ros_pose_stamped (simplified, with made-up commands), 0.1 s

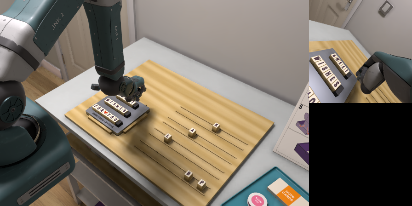R 524 125 887, 16 3 -99, 96 23 16, 0, tips 21 44 80, 17 51 125, 6 44 75. Base. Camera -41 -484 1627, 54 50 -68, 67 -74 -1
pose: {position: {x: 0.5235, y: 0.1245, z: 0.8866}, orientation: {x: 0.616, y: 0.783, z: 0.063, w: 0.053}}
gripper: {position: 0.0000}
thumb: {thumb_x: 0.0209, thumb_y: 0.0442, thumb_z: 0.0804}
index: {index_x: 0.0166, index_y: 0.0513, index_z: 0.1253}
middle: {middle_x: 0.0059, middle_y: 0.0438, middle_z: 0.0748}
base: {forward: 0.0000, left: 0.0000, turn_left: 0.000}

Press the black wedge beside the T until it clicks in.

pose: {position: {x: 0.5147, y: 0.0914, z: 0.9033}, orientation: {x: 0.641, y: 0.765, z: 0.042, w: 0.038}}
thumb: {thumb_x: 0.0210, thumb_y: 0.0438, thumb_z: 0.0799}
index: {index_x: 0.0176, index_y: 0.0474, index_z: 0.1242}
middle: {middle_x: 0.0059, middle_y: 0.0438, middle_z: 0.0747}
base: {forward: -0.0001, left: 0.0000, turn_left: 0.000}
